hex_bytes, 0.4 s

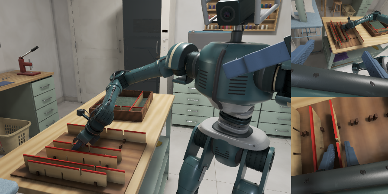R -290 478 769, -64 75 16, 24 0 97, 24. L 153 50 315, -68 46 57, 64 0 77, 110. Base. Camera 523, 0 31 95, 100 0 0

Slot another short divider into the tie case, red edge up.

7B57FF858800800800C8E800800800800800800000800800800
